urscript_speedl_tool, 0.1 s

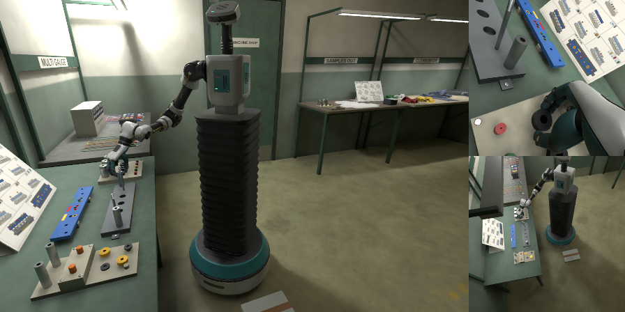R -574 520 1069, 0 100 0, -56 0 -83, 38, tips 15 20 124, 24 72 125, 6 73 125, -10 40 66, -22 39 59. Base. Camera 555, 0 38 93, 100 0 0

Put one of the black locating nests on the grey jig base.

speedl(in_tool([0.000, 0.000, 0.000, 0.00, 0.00, 0.00]), a=5)
rq_move(206)
set_thumb([0.000, 0.010, 0.000])
set_index([0.000, -0.014, 0.000])
set_middle([0.000, -0.014, 0.000])
set_ring([0.000, 0.000, 0.000])
set_little([0.000, 0.000, 0.000])
set_base([0.000, 0.000, 0.00])
